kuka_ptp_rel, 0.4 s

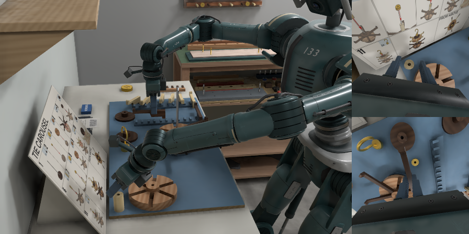R joints 90 46 -94 88 -89 87 52, 512 -251 123, -2 0 -100, -18 -98 0, 11. L joints 92 24 -118 57 -57 34 -25, 686 132 87, 43 -41 -80, -70 -72 -1, 48. Torso joints 440. Base. Camera 759 1068 756, -22 -87 -44, -97 24 1

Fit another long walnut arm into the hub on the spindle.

R: PTP_REL {A1 -0.07, A2 -2.32, A3 0.55, A4 1.91, A5 0.16, A6 0.14, A7 20.66}
R: GRIP(0.0)
